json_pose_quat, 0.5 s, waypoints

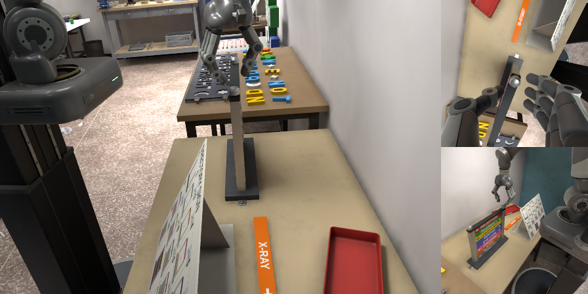R 476 108 378, 0 0 -100, -92 -40 0, 41, tips 0 -33 176, 30 31 178, 0 31 178, -30 31 178. Base. Camera 610 -715 623, -19 86 -48, 98 17 -9
{"arm": {"position": [0.476, 0.108, 0.378], "rotation": [0.000, -0.836, 0.548, 0.001], "gripper": 0.041, "thumb": [0.000, -0.033, 0.176], "index": [0.030, 0.031, 0.178], "middle": [0.000, 0.031, 0.178], "ring": [-0.030, 0.031, 0.178]}, "base": [0.000, 0.000, 0.000]}

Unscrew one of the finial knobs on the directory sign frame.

{"arm": {"position": [0.476, 0.106, 0.344], "rotation": [0.000, -0.834, 0.552, 0.001], "gripper": 0.032, "thumb": [0.000, -0.025, 0.173], "index": [0.030, 0.027, 0.177], "middle": [0.000, 0.027, 0.177], "ring": [-0.030, 0.027, 0.177]}}
